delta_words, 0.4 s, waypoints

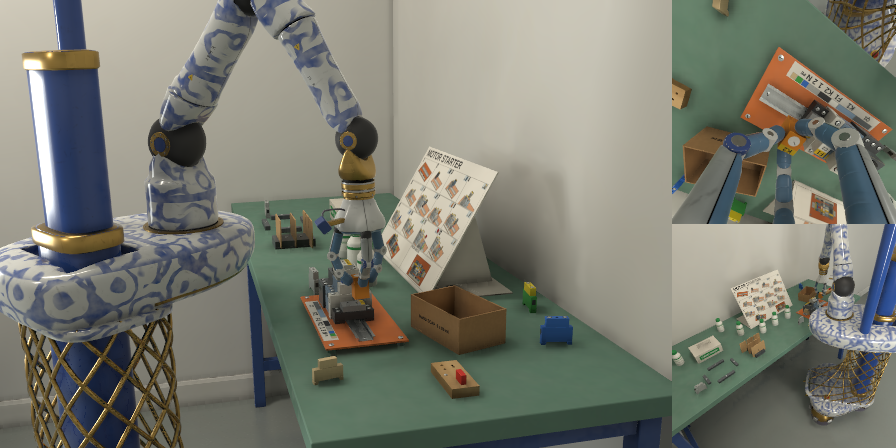R 36 401 1233, 2 100 -1, -25 1 97, 20, tips 0 -8 146, 20 12 147, -20 12 146. Base. Camera 516, -1 24 97, 100 2 0

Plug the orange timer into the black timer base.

R left 9 down 1 away 11 tipaway 0 close 15t500502499i494498498m506498498
